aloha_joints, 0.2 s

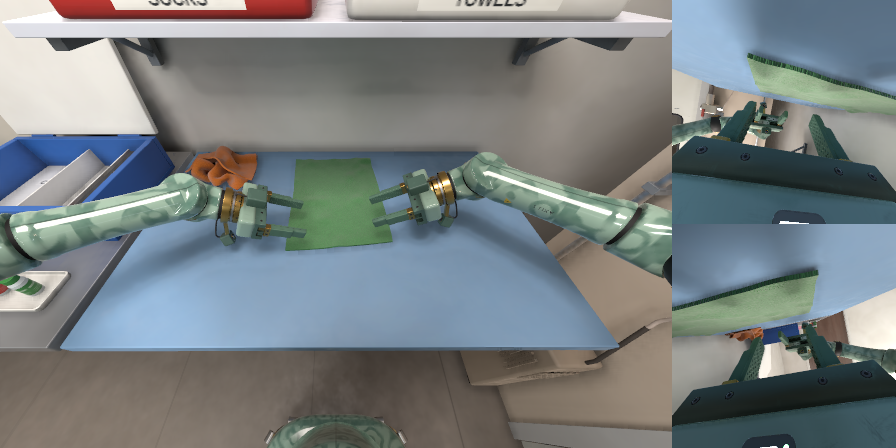R joints 83 48 -81 92 151 -56 119, 554 -92 863, 0 90 -44, -100 0 -1, 59. L joints 85 53 -88 104 141 -35 122, 537 83 855, 16 -89 -43, 99 16 1, 75. Torso joints 200. Base. Head 0 50. Camera 207 0 1228, 64 0 -77, 0 -100 0
[1.484, 0.928, -1.541, 1.820, 2.461, -0.608, 2.127, 0.68, 1.451, 0.840, -1.413, 1.604, 2.639, -0.981, 2.085, 0.54, 0.200, 0.000, 0.000, 0.000, -0.001, 0.873]

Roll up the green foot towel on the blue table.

[1.456, 0.918, -1.536, 1.799, 2.470, -0.611, 2.103, 0.68, 1.390, 0.825, -1.366, 1.579, 2.613, -1.001, 2.079, 0.60, 0.200, 0.000, 0.000, 0.000, -0.001, 0.872]
